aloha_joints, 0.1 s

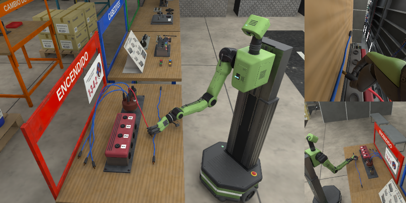R joints 18 -1 78 -18 -61, 695 -185 43, 72 -52 -46, 67 70 25, 10, tips 16 33 124, 22 58 126, 4 57 125, -13 53 122. Torso joints 692. Base. Camera 1259 847 1149, -40 -70 -59, -86 51 -3
[0.313, -0.013, 1.353, -0.310, -1.073, 0.10, 0.016, 0.033, 0.124, 0.022, 0.058, 0.126, 0.004, 0.057, 0.125, -0.013, 0.053, 0.122, 0.692, 0.000, 0.000, 0.000]

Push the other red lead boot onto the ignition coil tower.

[0.313, -0.012, 1.353, -0.310, -1.072, 0.00, 0.019, 0.065, 0.110, 0.020, 0.039, 0.117, 0.005, 0.048, 0.121, -0.013, 0.052, 0.122, 0.692, 0.000, 0.000, 0.000]
